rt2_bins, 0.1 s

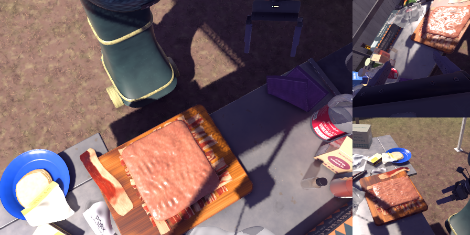R 540 224 289, 68 -43 -60, -68 -68 -28, 106. Camera 757 -184 939, -26 15 -95, 49 87 0

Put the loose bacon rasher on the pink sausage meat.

0 131 110 123 126 130 136 19
